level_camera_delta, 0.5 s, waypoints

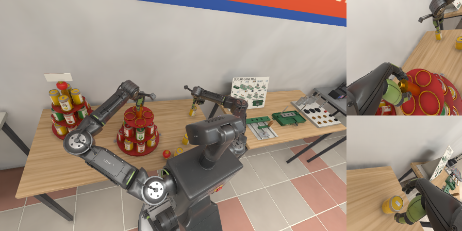R 333 855 972, 0 100 -1, 64 1 77, 63, tips 15 8 125, 24 86 125, 6 86 125, -10 40 66, -22 39 60. L -84 660 677, 0 100 -1, -16 -1 -99, 28, tips 15 -23 124, 24 -65 125, 6 -66 125, -11 -43 56, -22 -42 51. Base. Camera 972, 12 71 69, 99 -17 0

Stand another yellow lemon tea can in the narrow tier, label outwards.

R498514500500500500492t500504500i500495500m500495500r500500500l500500499 L500502500500501500485t501472492i498513496m500515494r500500500l500500500 B500500500
